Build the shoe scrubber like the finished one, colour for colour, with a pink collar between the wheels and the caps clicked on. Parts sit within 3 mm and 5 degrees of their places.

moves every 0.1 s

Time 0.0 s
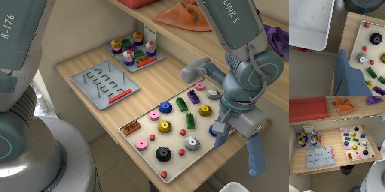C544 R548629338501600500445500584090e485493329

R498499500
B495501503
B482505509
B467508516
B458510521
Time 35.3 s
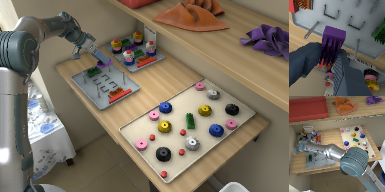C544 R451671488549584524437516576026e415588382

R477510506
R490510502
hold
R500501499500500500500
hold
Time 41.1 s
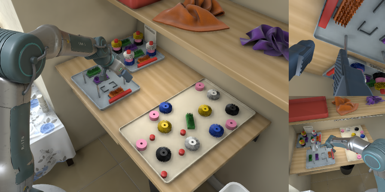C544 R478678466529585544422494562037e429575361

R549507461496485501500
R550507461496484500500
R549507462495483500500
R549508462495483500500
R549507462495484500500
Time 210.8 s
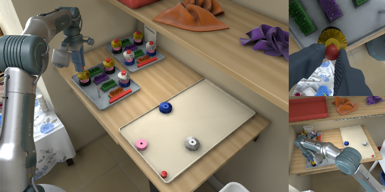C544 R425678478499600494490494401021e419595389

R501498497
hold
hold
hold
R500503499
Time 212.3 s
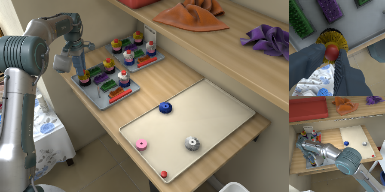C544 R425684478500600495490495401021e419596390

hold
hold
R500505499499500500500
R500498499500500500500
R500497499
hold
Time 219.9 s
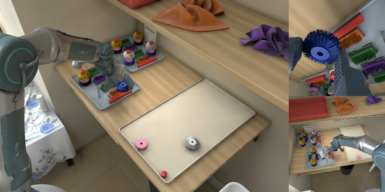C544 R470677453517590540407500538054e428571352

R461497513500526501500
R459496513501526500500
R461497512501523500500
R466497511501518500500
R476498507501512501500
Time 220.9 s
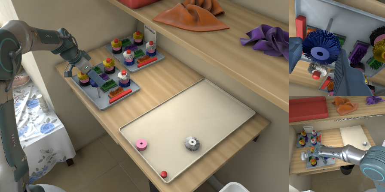C544 R445676462532590528436499577054e417574360

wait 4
R500498498
hold
R501498498
hold
hold
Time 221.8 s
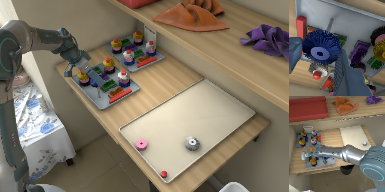C544 R446676462533590528437499577054e417574360

hold
R499503498
R500507498
R500509499
R500510499
R500515499
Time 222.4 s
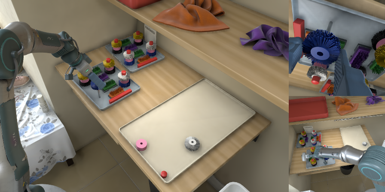C544 R446681462533590528437499577054e417574362

R500520499
R500525499
R500527499
R499524498
R499518498
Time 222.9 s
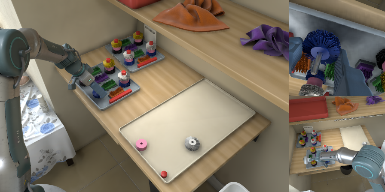C544 R446694462533590528437499578054e418578368

R500511499
R500506499
R500502499
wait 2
R500499499500500500510
hold
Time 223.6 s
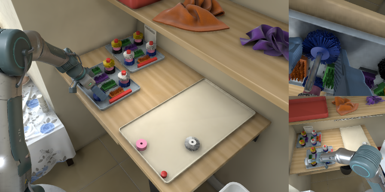C544 R446698462533590527437499577054e418580371

hold
hold
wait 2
R499498499
R498498500
hold
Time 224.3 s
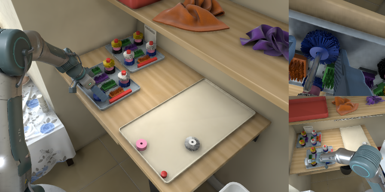C544 R445698462533590528437499577064e418580371

hold
hold
R500490499
R500478499
R500461499
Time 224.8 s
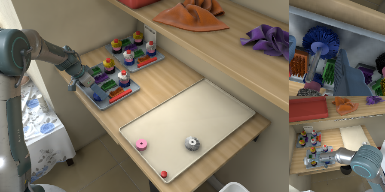C544 R445694462533590528437499577064e417578369

R501449497
R508448487499500501500
R516457476498500502485
R526481463497500504500
R532503453495500506500
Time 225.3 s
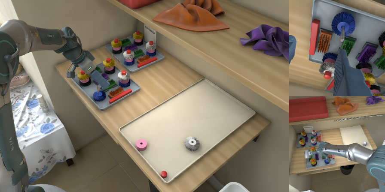C544 R452673453530592526436499577060e419570353

R535513449494500507500
R535514449493500507500
R534514449493500507500
R534514448492500508500
R534514448492500508500
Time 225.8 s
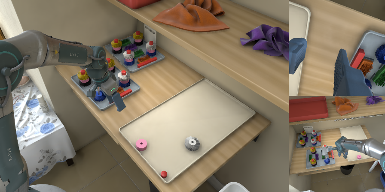C544 R470681426516598515436499577049e426568343

R535514449492499507500
R535514449493499507500
R533513450493500507500
R529511456494500505500
R524509464495500503500
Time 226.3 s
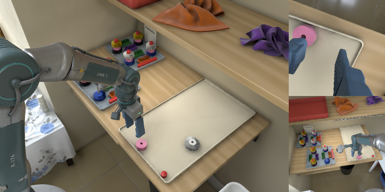C544 R488689400503600504435499576049e434569340

R517507475496500502500
R511504484
R505501492
hold
hold
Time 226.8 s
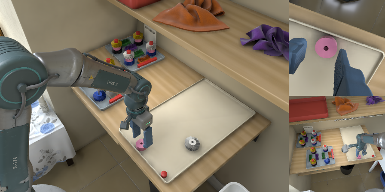C544 R493691392501600501435500576049e438569339

hold
hold
R499499500
R499499501
hold
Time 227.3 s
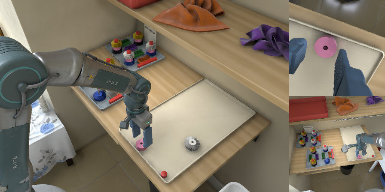C544 R493691392501600500435500576049e438569339

hold
hold
R499510499
R499519499
R500520499
R500514499
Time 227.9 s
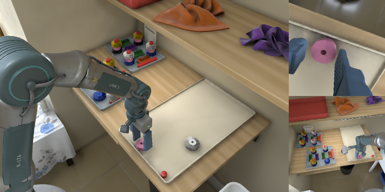C544 R493697392501600500435500576049e441571342

R500509498
R500507498
hold
hold
R499499500500500500482
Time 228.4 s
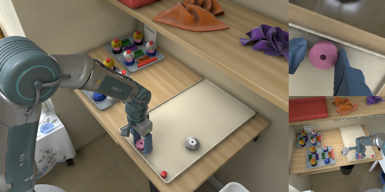C544 R493701392501600500435500576049e442572343

hold
hold
R500499499
hold
hold
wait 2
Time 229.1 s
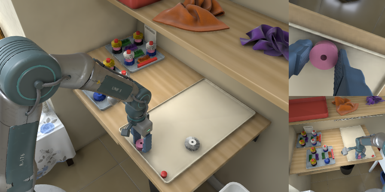C544 R493701392501600500435500576041e442572344

R499490499
R498479500
R494465507
R487457517
R477461530
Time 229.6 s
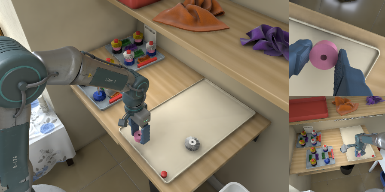C544 R491688395501600501435500576041e436569339

R469473541
R465486547
R463493549501501501500
R463496550
R463497550
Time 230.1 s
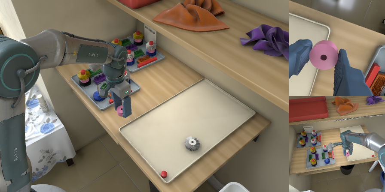C544 R475680418501600500436501577041e431570348

R462498549
R462498549
R463498549
R464498548501501500500
R468498542
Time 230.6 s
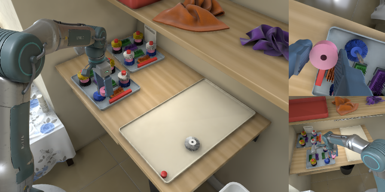C544 R454679447501600500437501577041e427576364

R474498535
R482498524501500501500
R489499513
R495499505
hold
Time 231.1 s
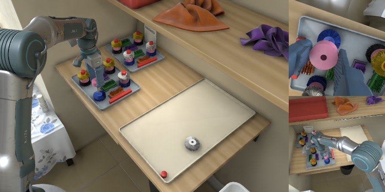C544 R445679459500600500437500578041e425581371

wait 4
R500498498
hold
hold
hold
R500503499
R500507499
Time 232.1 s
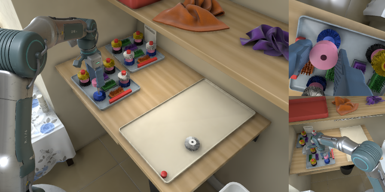C544 R445680459500600501437500578041e425581372

R500509499
R500510499
R500515498
R500520499
R500521499
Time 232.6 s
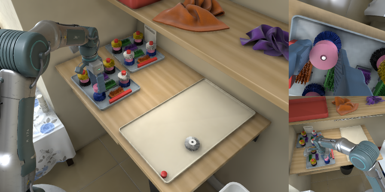C544 R445687459500600501437500578041e426583374

R500519499
R500514499
R500509499
R500503499
hold
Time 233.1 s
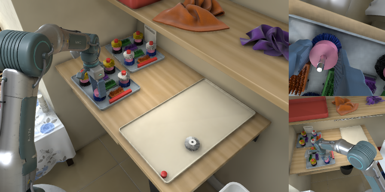C544 R445694459500600501437500578041e427585377

hold
R500499499500500500510
R500499499500500500509
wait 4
R499498499
hold
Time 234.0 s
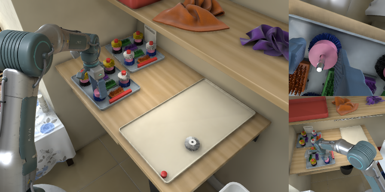C544 R445695459500600501437500578050e427585377

R499498500
hold
R499499499
hold
hold
R500490499
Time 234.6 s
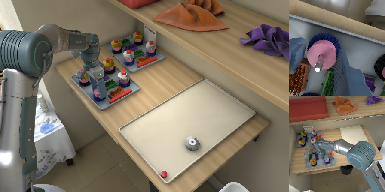C544 R445694460500600500437500578050e426585377

R500479499
R502462497
R507453493
R524464483501501500500
R541484472501501499513
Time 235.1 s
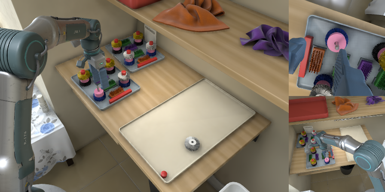C544 R452677455501600502438499578050e427580369

R551498466501502498500
R551503465501503498500
R551505465501503498500
R551505465501503497500
R551505465501503497500
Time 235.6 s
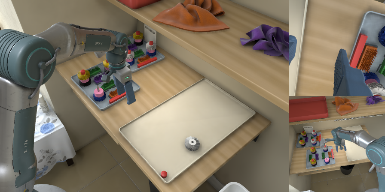C544 R477679438504600504441499581063e435575359

R551504465502503497500
R552505465502503496500
R552505464501503496500
R552505465501503496500
R551505465501504497500
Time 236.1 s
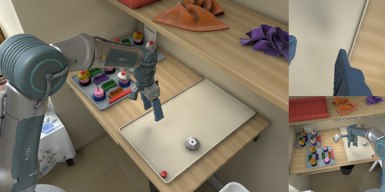C544 R507683418509599507446499584063e443575351

R551504465501504497500
R551504466501503497500
R551505466501502496500
R550505467501502496500
R543506471501503497500
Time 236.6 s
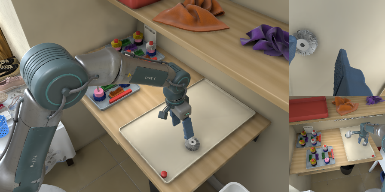C544 R534686399514599509450499587063e454577346

R534507477
R520508486
R508509494
R501506499
hold
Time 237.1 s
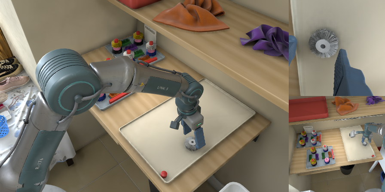C544 R542690394515598509451500587063e461580345

R499499500500501499500
hold
hold
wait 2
R498499501
hold
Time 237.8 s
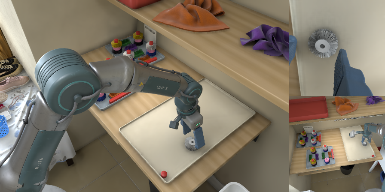C544 R542690394516598509452500588063e460580345

hold
hold
R500509500
R502518501
R503519501
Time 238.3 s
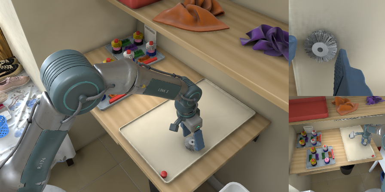C544 R542695395516598509452500588063e462582346

R502514500
R501510500
R501507500
R500504500
hold
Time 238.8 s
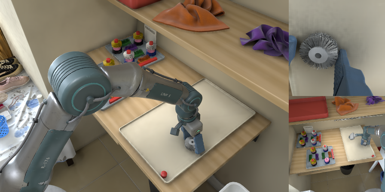C544 R543700395516598509452500588063e465584347

hold
R499498500500500500482
hold
hold
hold
hold
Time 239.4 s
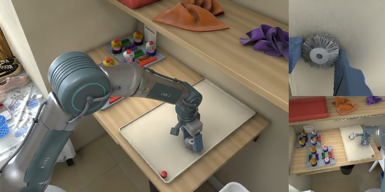C544 R543700395516598509452500588054e465584348

hold
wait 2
R500489499
R498477500
R488462506
R477454514
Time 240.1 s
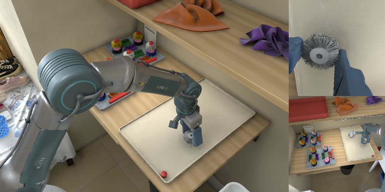C544 R541692396516598509452500588054e461581346

R463461524500499500500
R452476531500498500500
R446489535500497500500
R444495535500497501500
R444497535500497501500
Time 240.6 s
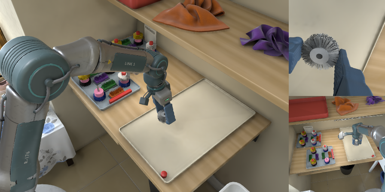C544 R514680414516598509449501586054e445574347

R444497536501497501500
R444498536501496501500
R444498535501496501500
R445498535501496501500
R445497535501496501500
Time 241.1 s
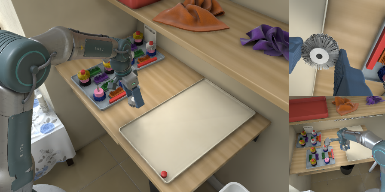C544 R484679434516598510443500582054e434573352

R445498536500496501500
R444498536500496501500
R444498536501497501500
R446497534501497501500
R452497530501497501500
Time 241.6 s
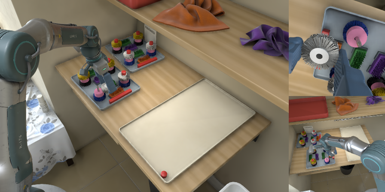C544 R455678454515598511438500579054e425575361

R460498525
R472499518501499501500
R483499511
R492498504500499501500
hold
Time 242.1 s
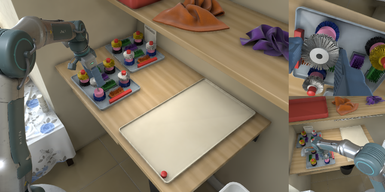C544 R444678461513598511437500578054e421578367

hold
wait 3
R501498498
hold
hold
hold
